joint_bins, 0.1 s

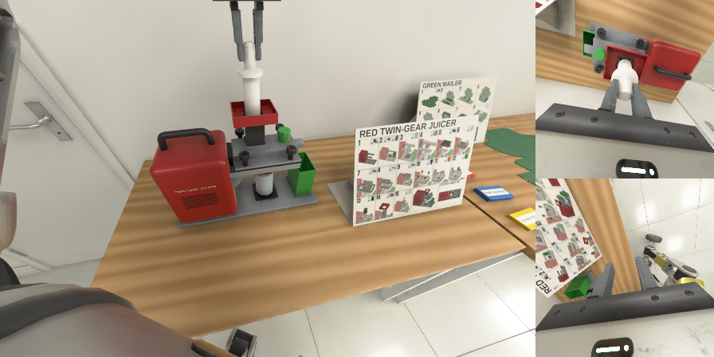R joints 128 64 -102 107 -67 106 110, 380 -300 357, 0 1 -100, -91 -42 0, 38. L joints 131 24 -114 60 -56 104 -117, 511 191 438, 0 0 -100, -50 86 0, 23. Torso joints 438. Base. Head 18 45. Camera 117 25 514, 67 22 -71, 31 -95 0

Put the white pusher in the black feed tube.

128 128 128 128 128 128 128 88 126 131 128 135 127 123 131 0 128 128 128 128 128 128
